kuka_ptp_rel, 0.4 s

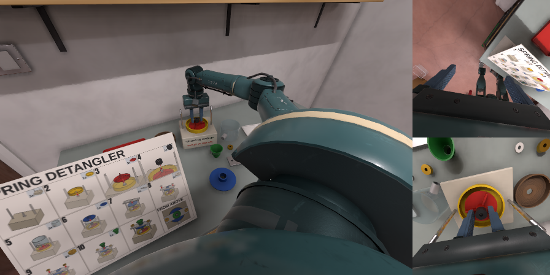R joints 73 61 -75 60 -97 87 -146, 508 -521 120, 0 1 -100, 58 81 1, 31. L joints 132 42 -113 89 -60 98 -137, 464 230 390, 0 0 -100, 0 -100 0, 110. Torso joints 455. Base. Head -51 41. Camera 82 -65 551, 47 -58 -66, -78 -63 0

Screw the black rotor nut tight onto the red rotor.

R: PTP_REL {A1 -0.52, A2 0.20, A3 0.76, A4 0.30, A5 -0.16, A6 -0.11, A7 12.18}
R: GRIP(14.3)
